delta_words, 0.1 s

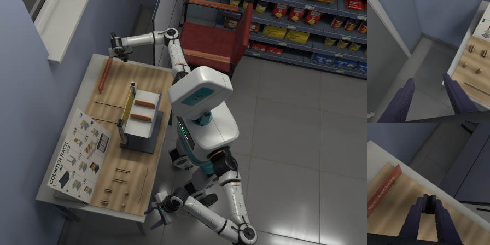R -256 1666 1236, 4 93 35, 96 -14 25, 25. L -47 1503 230, -46 86 -21, -42 0 91, 60. Base. Camera 1792, 6 90 43, 100 -7 0

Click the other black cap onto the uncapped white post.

R right 2 up 18 near 9 tipnear 3 ccw 8 tipright 2 close 25 L right 0 B500500500
